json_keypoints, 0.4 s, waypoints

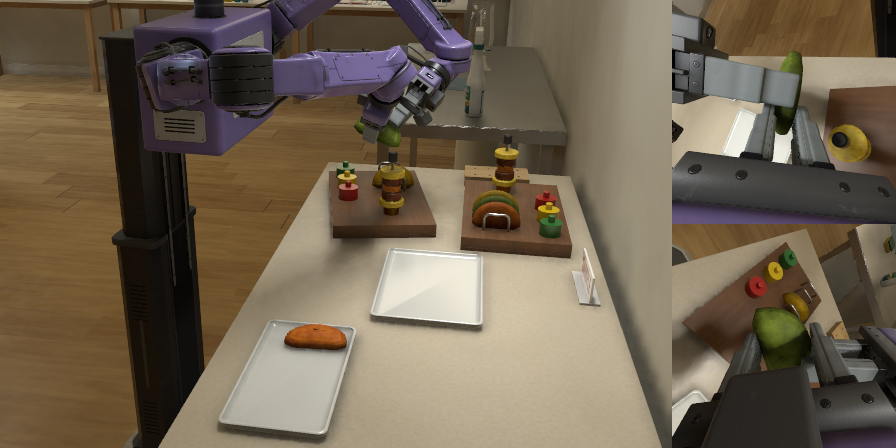R 402 -6 243, -24 71 -66, 25 70 67, 55. L 435 16 244, -48 -68 -56, -25 71 -66, 21. Base. Camera 672 -1480 649, -21 90 -39, 97 23 1
{"right": {"points": [430.8, -90.8, 322.5, 392.6, -32.0, 218.1, 411.2, 20.8, 268.0]}, "left": {"points": [492.3, 97.6, 310.6, 430.2, 30.9, 229.9, 440.4, 1.3, 257.1]}, "base": [0.0, 0.0, 0.000]}

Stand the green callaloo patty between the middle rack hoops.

{"right": {"points": [430.8, -90.8, 322.6, 390.5, -38.0, 212.6, 413.2, 26.8, 273.8]}, "left": {"points": [492.8, 97.7, 310.4, 431.2, 29.4, 231.1, 440.3, 3.0, 255.4]}, "base": [-0.1, 0.0, 0.000]}
